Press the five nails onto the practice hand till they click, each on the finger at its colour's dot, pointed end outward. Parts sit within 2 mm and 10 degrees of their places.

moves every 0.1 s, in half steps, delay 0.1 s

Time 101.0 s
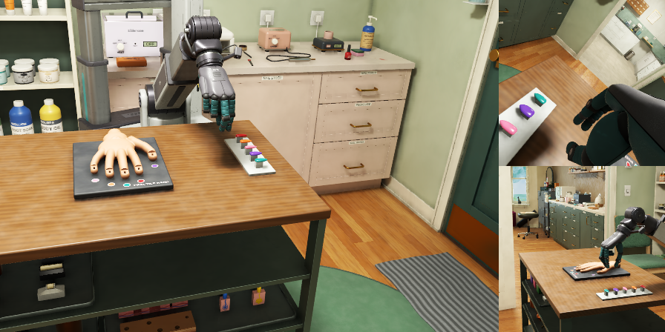C525 R493603522500600500537500407025t516527622i524567623m507568623r492532578l481533571e473566567

R545522512500508500500
R534520510500508500500
R524516508500506500500
R513514504
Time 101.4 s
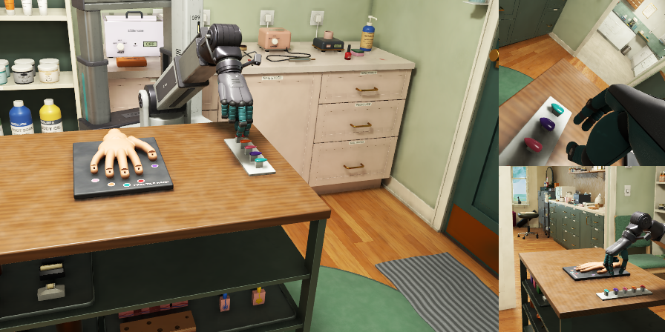C525 R503608526500600500531500405026t516527622i524568623m506568623r492532578l481533571e483570571

R506510501
R504504499
hold
R500500498500502500500
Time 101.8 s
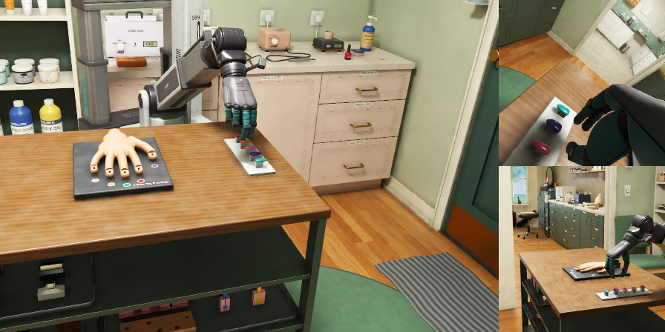C525 R505609526500600500530500405026t516527622i524568623m506568623r492532578l481533571e484571572

hold
hold
R521518494
R541536488
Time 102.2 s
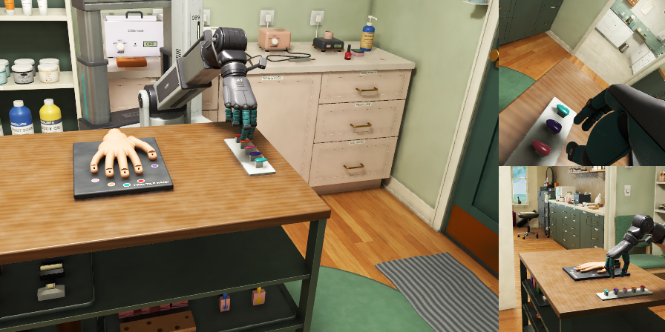C525 R505609526500600500529500404026t516527622i524568623m506568623r492532578l481533571e484571572

R536536487500500498500
R521526492
R509514496
hold
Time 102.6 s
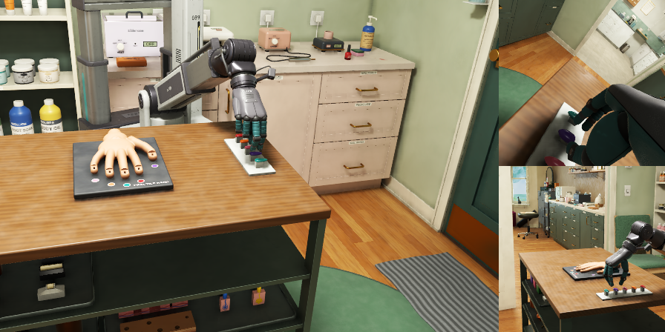C525 R512616524500600500529500404026t515527622i524568623m506568623r492532578l481533571e490577570

hold
hold
R500506500
R500514500500500502500
R500518498
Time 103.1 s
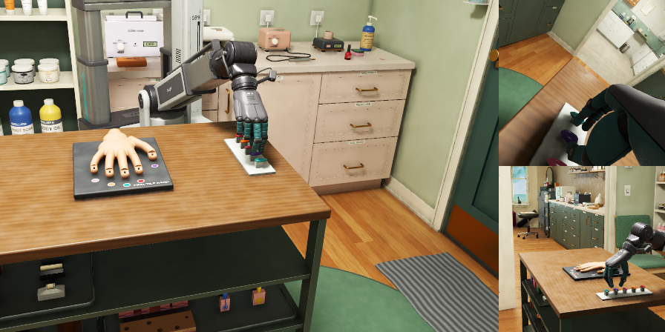C525 R512617524500600500529500404026t515527622i524568623m506568623r492532578l481533571e490579570

R502518498
R502514498
R500510500
hold
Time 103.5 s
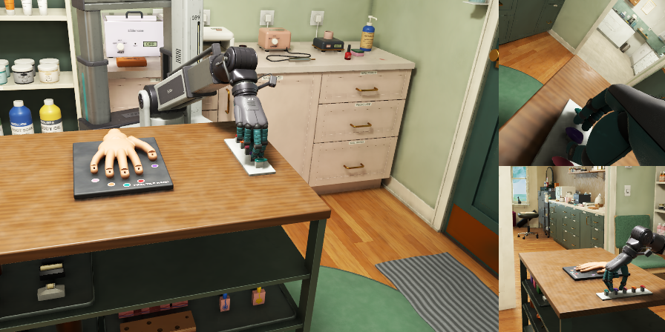C525 R512621524500600500529500404026t515527622i524568623m506568623r492532578l481533571e490581570

hold
hold
R500502498
R500504498t500503500m500498500
Rt500506500i500497501m500495500
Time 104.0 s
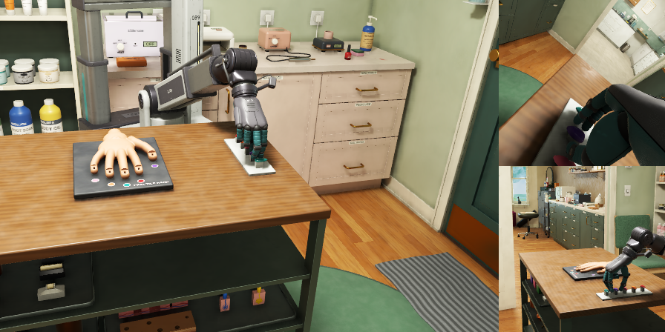C525 R512621524500600500529500404025t515527622i524568623m506568623r492532578l481533571e490582570

Rm500495500
Rt499505500i500495500m500495500
Rt499505500i500493499m500495500
Rt500500499i500494499m500499500
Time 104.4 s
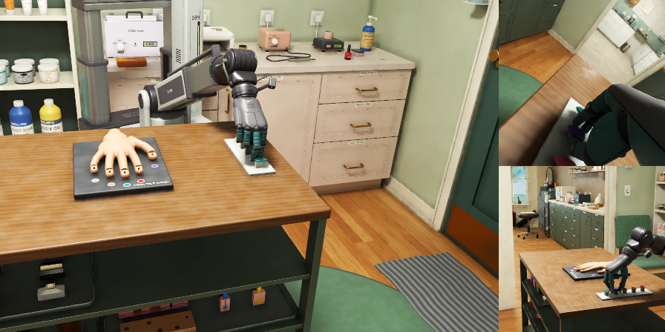C525 R512622524500600500529500404015t515533623i524564623m506563623r492532578l481533571e490582570

Rt500502499i500499500m500498499
Rt501508497i499499500m500496498r500499499l501500499
Rt501513496i499497499m500494497r500499496l502499496
Ri499496499m500494498
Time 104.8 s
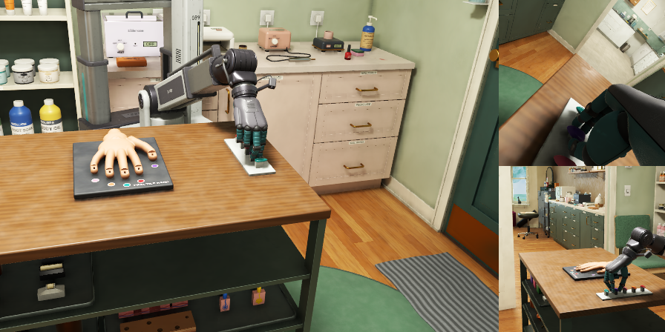C525 R512622524500600500529500404014t515533622i524562623m506562623r492531578l482532570e490582570

Rt501511497i499495499r500499496l502499496
R500498498t501510497r500499496l502499496
R500492498r500499496l501499496
R500486500r500499496l501499496
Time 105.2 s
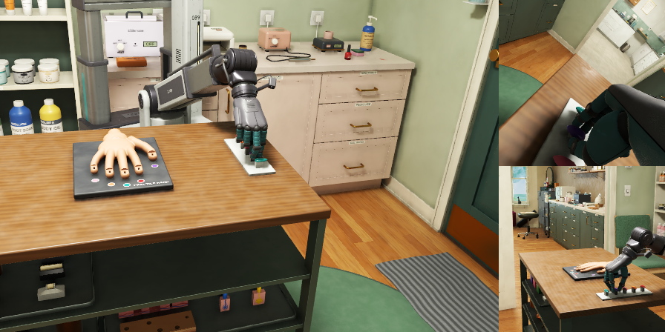C525 R512621524500600500529500404013t515534622i523561623m506562623r492530573l483531564e490582570

R502484500r500499496l501500496
R502480498r500499496
R500480498r500499496l501500497
R500488498r500499496l500500498
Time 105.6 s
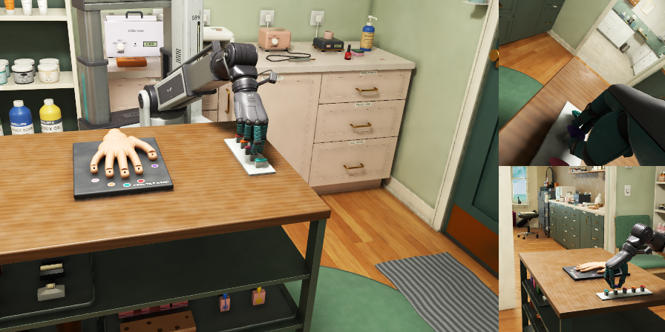C525 R512617524500600500529500404013t515534622i523561623m506562623r492529568l484530559e490578570

R500496500
Rr500500497l500501499
hold
R500500498500502500500
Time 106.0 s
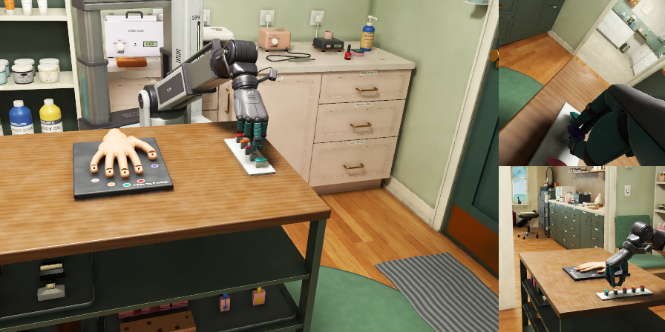C525 R512616525500600500529500404013t515534622i523561623m506562623r492528565l483531557e490577570

R491492496500512500500r499501498
R483486495500522500500
R470482493500532500500
R460482491500538500500
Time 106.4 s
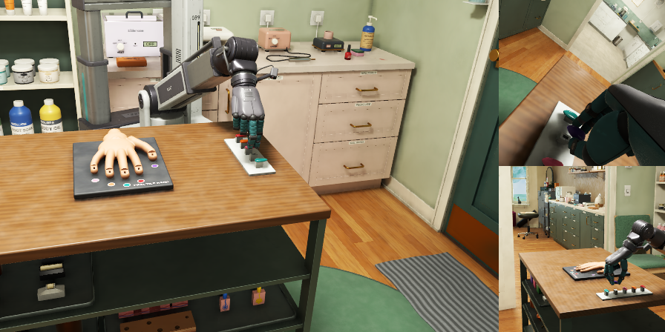C525 R509614524500600500518500402013t515534622i523561623m506562623r492529564l483531557e491576570

R451484489500538500500
R445488488502538500500
R441490487502540500500
R441492487500540502500
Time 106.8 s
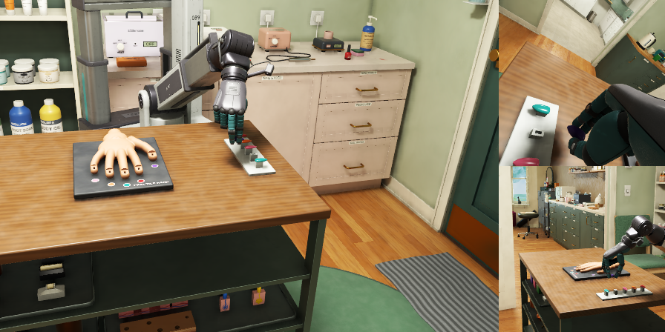C525 R498611522501600501489501401013t515534622i523561623m506562623r492529564l483531557e488573570

R441494487500538502500
R441494487500538500500
R441496487500538500500
R441496487500538502500
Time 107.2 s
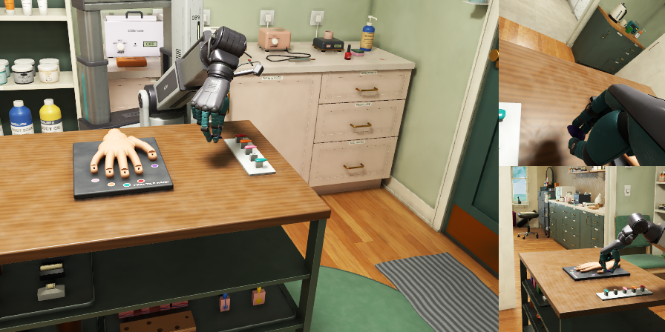C525 R485609519501600500461501408013t515534622i523561623m506562623r492529564l483531557e484571567

R441498487500538502500
R442498486500540500500
R441500487500540500500
R441500489502538502500
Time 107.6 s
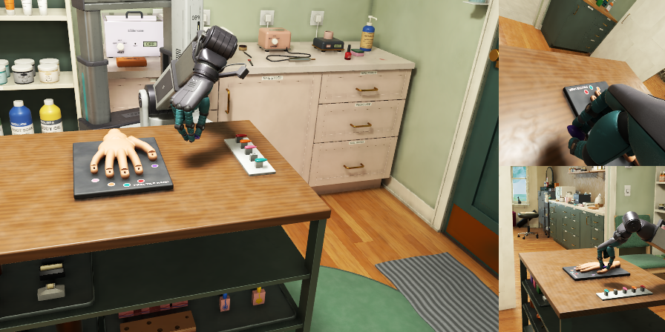C525 R472609517502600500436501423013t515534622i523561623m506562623r492529564l483531557e480570562

R441502489502538502500
R442502486500540502500
R449504487500538500500
R453504489500538500500
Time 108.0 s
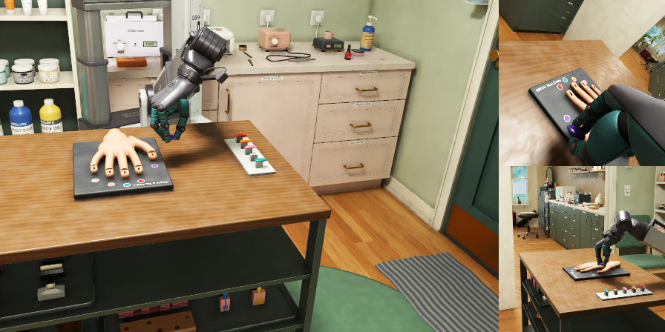C525 R460609514501600500416501445013t515534622i523561623m506562623r492529564l483531557e475570555

R464504493500534502500
R472506493500528502500
R481506495500520500500
R489504496500514500500
